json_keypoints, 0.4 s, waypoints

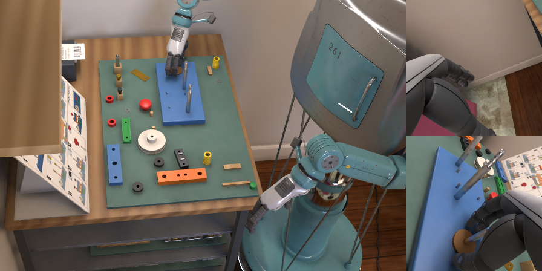R 257 -517 828, 3 2 -100, 81 59 4, 44, tips 16 17 124, 24 76 126, 6 76 125. L 390 124 921, 0 0 -100, -100 0 0, 96, tips 15 12 123, 21 -106 124, 4 -106 125. Base. Camera 1028 626 2105, -41 -51 -76, -83 55 8
{"right": {"points": [253.5, -518.7, 947.4, 231.4, -535.8, 826.4, 283.3, -497.7, 828.7], "thumb": [16.3, 16.9, 124.4], "index": [24.0, 76.5, 125.7], "middle": [5.7, 76.0, 125.4]}, "left": {"points": [390.4, 124.5, 1041.0, 332.4, 124.5, 921.0, 448.4, 124.5, 921.0], "thumb": [15.2, 11.9, 123.1], "index": [21.2, -105.6, 124.3], "middle": [4.1, -106.2, 125.3]}, "base": [0.0, 0.0, 0.000]}

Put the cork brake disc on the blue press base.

{"right": {"points": [254.9, -520.5, 965.7, 231.3, -538.4, 844.5, 286.2, -498.3, 847.0], "thumb": [14.2, 14.8, 124.4], "index": [23.9, 76.8, 125.7], "middle": [6.8, 77.0, 125.4]}, "left": {"points": [390.4, 124.2, 1041.1, 332.4, 124.2, 921.1, 448.4, 124.2, 921.1]}, "base": [-0.1, -0.2, 0.000]}
